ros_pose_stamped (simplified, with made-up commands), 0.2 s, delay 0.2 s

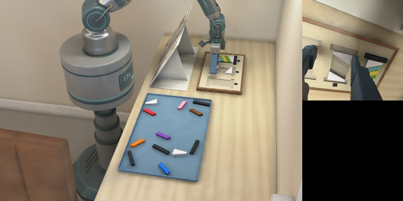R 501 334 828, -3 11 -99, -19 98 11, 85. Base. Camera 959 -1368 1992, -35 70 -63, 91 41 -5
pose: {position: {x: 0.5013, y: 0.3345, z: 0.8279}, orientation: {x: 0.095, y: -0.994, z: -0.056, w: 0.008}}
gripper: {position: 0.0851}
base: {forward: 0.0000, left: 0.0000, turn_left: 0.000}

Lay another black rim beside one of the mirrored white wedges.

pose: {position: {x: 0.5088, y: 0.2846, z: 0.8497}, orientation: {x: 0.089, y: -0.994, z: -0.057, w: 0.007}}
base: {forward: 0.0000, left: 0.0002, turn_left: 0.000}
